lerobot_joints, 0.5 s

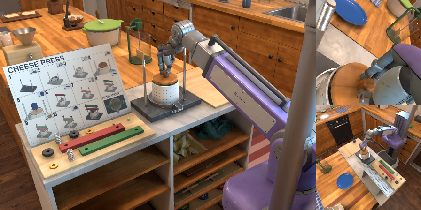R joints -10 113 52 -7 -77 10, 642 96 157, -1 0 -100, 100 -2 -1, 14, tips 14 33 122, 24 62 123, 6 63 123, -8 29 64, -17 31 57. Torso joints 562. Camera -383 698 698, 76 -42 -50, -50 -87 -3
{"j1.pos": -9.7, "j2.pos": 113.5, "j3.pos": 51.7, "j4.pos": -6.6, "j5.pos": -77.4, "j6.pos": 10.2, "grip.pos": 15, "thumb_x.pos": 14.3, "thumb_y.pos": 33.0, "thumb_z.pos": 121.8, "index_x.pos": 23.7, "index_y.pos": 61.7, "index_z.pos": 122.7, "middle_x.pos": 5.6, "middle_y.pos": 62.7, "middle_z.pos": 122.9, "ring_x.pos": -8.0, "ring_y.pos": 28.6, "ring_z.pos": 64.2, "little_x.pos": -17.2, "little_y.pos": 30.5, "little_z.pos": 56.8, "t1.pos": 562.1}

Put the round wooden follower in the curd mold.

{"j1.pos": -9.8, "j2.pos": 112.2, "j3.pos": 46.6, "j4.pos": -6.7, "j5.pos": -76.2, "j6.pos": 10.4, "grip.pos": 0, "thumb_x.pos": 15.7, "thumb_y.pos": 46.3, "thumb_z.pos": 117.3, "index_x.pos": 22.8, "index_y.pos": 56.9, "index_z.pos": 121.3, "middle_x.pos": 5.5, "middle_y.pos": 56.0, "middle_z.pos": 120.7, "ring_x.pos": -7.7, "ring_y.pos": 29.1, "ring_z.pos": 63.3, "little_x.pos": -16.4, "little_y.pos": 30.5, "little_z.pos": 58.4, "t1.pos": 562.1}
